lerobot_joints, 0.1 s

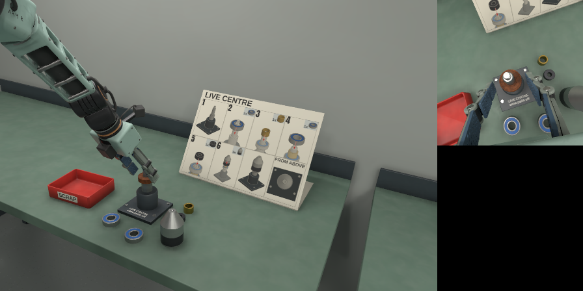R joints -38 25 -16 108 -25 21 -129, 593 180 125, 52 -5 -85, -8 -100 2, 65. Torso joints 349. Base. Camera -59 -362 582, 82 40 -41, 46 -89 5
{"j1.pos": -38.2, "j2.pos": 25.3, "j3.pos": -16.1, "j4.pos": 108.5, "j5.pos": -25.3, "j6.pos": 21.4, "j7.pos": -129.0, "grip.pos": 47, "t1.pos": 348.5, "forward.pos": 0.0, "left.pos": 0.0, "turn_left.pos": 0.0}

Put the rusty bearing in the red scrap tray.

{"j1.pos": -36.4, "j2.pos": 26.6, "j3.pos": -15.1, "j4.pos": 107.4, "j5.pos": -24.5, "j6.pos": 20.5, "j7.pos": -130.0, "grip.pos": 25, "t1.pos": 348.5, "forward.pos": -0.1, "left.pos": -0.1, "turn_left.pos": 0.0}
